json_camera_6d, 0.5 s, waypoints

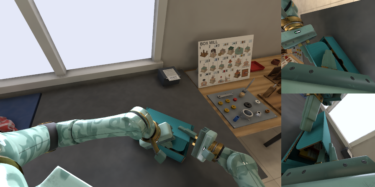R 166 154 564, -69 -35 63, 21 -93 -29, 9. L 107 195 522, 57 53 63, -82 45 36, 0. Base. Head 25 46. Camera 630, 0 -70 -72
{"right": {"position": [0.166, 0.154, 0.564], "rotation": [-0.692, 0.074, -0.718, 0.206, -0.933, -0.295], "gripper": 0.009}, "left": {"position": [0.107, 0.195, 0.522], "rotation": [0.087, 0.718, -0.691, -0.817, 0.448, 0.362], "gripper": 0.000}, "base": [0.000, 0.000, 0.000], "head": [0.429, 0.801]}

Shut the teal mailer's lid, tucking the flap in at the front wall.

{"right": {"position": [0.165, 0.156, 0.564], "rotation": [-0.687, 0.078, -0.722, 0.202, -0.934, -0.294], "gripper": 0.005}, "left": {"position": [0.110, 0.190, 0.527], "rotation": [0.092, 0.719, -0.689, -0.817, 0.450, 0.361], "gripper": 0.000}, "base": [0.000, 0.000, 0.000], "head": [0.429, 0.801]}
